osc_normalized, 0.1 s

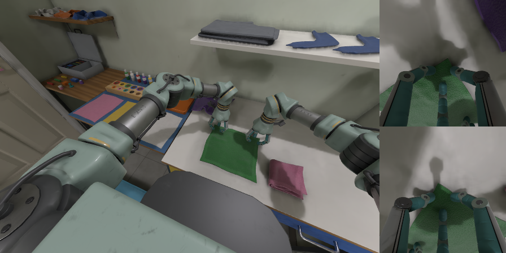R 602 -143 767, 0 0 -100, -100 4 0, 36, tips 0 -26 146, 22 13 146, -22 13 146. L 612 60 767, 0 0 -100, 100 -4 0, 35, tips 0 26 147, 22 -12 147, -22 -12 147. Base. Head 22 48. Camera 99 29 1321, 62 25 -75, 37 -93 0

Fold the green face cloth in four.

[0.000, 0.000, 0.000, 0.000, 0.000, 0.000, 0.75, 0.000, 0.017, -0.007, -0.019, -0.011, -0.010, 0.017, -0.011, -0.010, 0.002, 0.000, -0.002, 0.000, 0.000, 0.000, 0.48, 0.000, 0.000, 0.000, 0.000, 0.000, 0.000, 0.000, 0.000, 0.000, 0.000, 0.000, 0.000, 0.000, 0.000]
